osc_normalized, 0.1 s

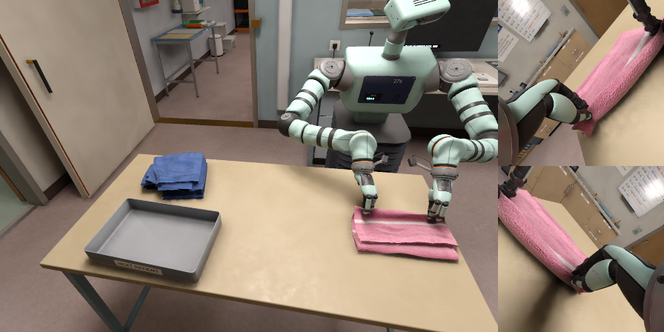R 648 -112 39, 17 2 -99, 98 10 17, 1, tips 13 31 105, 18 44 106, 4 45 105. L 648 69 39, 17 -2 -98, -98 11 -18, 0, tips 13 -31 105, 18 -42 105, 3 -43 105. Base. Camera 1269 -323 653, -78 -18 -60, -19 98 -5

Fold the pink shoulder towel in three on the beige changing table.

[-0.025, 0.001, -0.022, 0.000, 0.000, 0.000, 1.00, 0.000, 0.000, 0.000, 0.000, 0.000, 0.000, 0.000, 0.000, 0.000, -0.024, 0.000, -0.022, 0.000, 0.000, 0.000, 1.00, 0.000, 0.000, 0.000, 0.000, 0.000, 0.000, 0.000, 0.000, 0.000, 0.000, 0.000, 0.000]
